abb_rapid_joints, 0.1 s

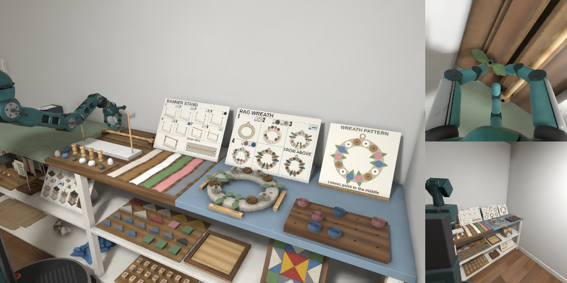R joints -42 58 53 -13 -55 -165, 620 440 925, 25 14 -96, -84 -46 -29, 38, tips 0 -28 153, 24 14 152, -24 14 152. Torso joints 586. Base. Camera 185 -1389 1535, 50 78 -38, 84 -54 0
MoveAbsJ [-41.7,57.6,52.9,-13.3,-55.0,-165.1], vmax, fine, tool0;
g_MoveTo 38.4;
Set_thumb [0.0,-27.7,152.8];
Set_index [23.7,13.7,152.1];
Set_middle [-23.8,13.7,152.1];
Set_torso [585.5];
Set_base [0.0,0.0,0.0];

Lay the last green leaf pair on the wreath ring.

MoveAbsJ [-41.8,57.4,52.7,-13.3,-54.7,-165.1], vmax, fine, tool0;
g_MoveTo 38.5;
Set_thumb [0.0,-27.2,152.4];
Set_index [24.1,14.0,152.1];
Set_middle [-24.2,14.0,152.2];
